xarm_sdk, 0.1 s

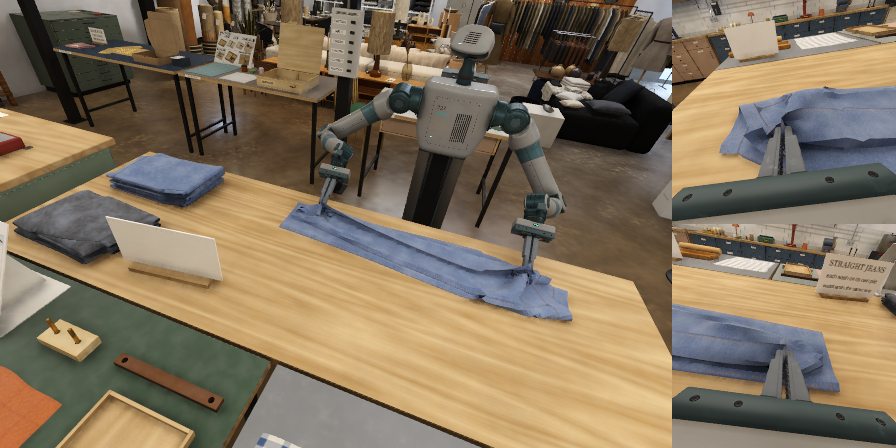R 560 -407 877, 87 1 -50, 1 -100 0, 6. L 604 372 874, 87 0 -50, 0 -100 0, 5. Base. Camera 1602 -24 1617, -76 -23 -61, -35 93 8
right.set_servo_cartesian([559.7, -407.3, 877.2, -179.7, -60.1, 0.1])
right.set_gripper_position(41)
left.set_servo_cartesian([604.0, 371.9, 874.1, 179.8, -60.0, 0.0])
left.set_gripper_position(35)
base.move(0.0, 0.0, 0.0)

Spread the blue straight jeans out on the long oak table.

right.set_servo_cartesian([558.1, -407.9, 874.9, -180.0, -60.2, 0.0])
left.set_servo_cartesian([602.7, 372.1, 871.6, 179.9, -60.0, 0.1])
left.set_gripper_position(0)
base.move(-0.1, 0.0, 0.0)
